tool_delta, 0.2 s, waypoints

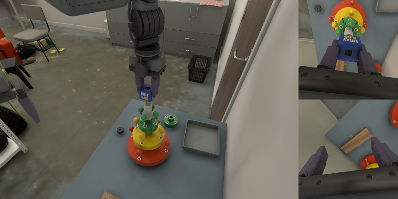R -307 280 227, 0 100 0, 79 0 61, 94. L -7 335 420, 0 100 0, 89 0 -45, 41. Base. Camera 1429, 0 67 75, 100 1 0

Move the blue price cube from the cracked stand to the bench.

L503496465500500502493 B500500500
